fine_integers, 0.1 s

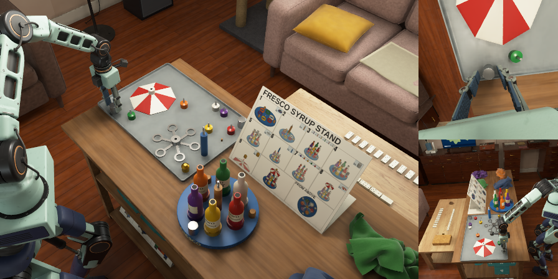R 296 508 48, 0 0 -100, 58 -81 0, 50. Base. Camera 376 -715 1184, 16 63 -76, 97 -26 -1
29648,50802,4825,-29896,-9581,27,4962,0,0,0

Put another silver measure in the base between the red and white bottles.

29744,50777,4225,-29879,-9572,5,4961,2,1,0
